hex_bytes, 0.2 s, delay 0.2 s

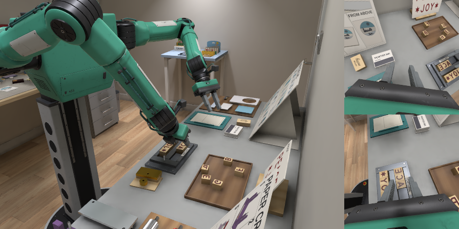R 20 499 861, 32 78 55, 86 1 -51, 38. L 167 438 1037, 32 77 -56, -87 0 -50, 38. Base. Camera 562, -1 41 91, 100 3 0

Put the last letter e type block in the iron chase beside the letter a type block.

7CC8F17AF54C7FDB1CA82806808803800800800A7D800800800
